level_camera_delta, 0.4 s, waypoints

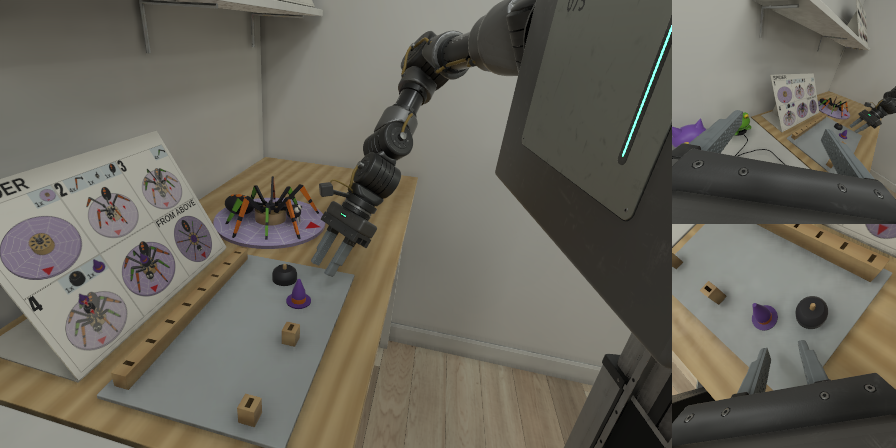R 0 432 692, -47 82 -33, -58 0 82, 39. L -223 180 86, -45 15 88, 89 4 44, 110. Base. Camera 485, 2 44 90, 100 -5 0

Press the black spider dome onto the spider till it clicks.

R455483504500500500535 L500500500 B500500500
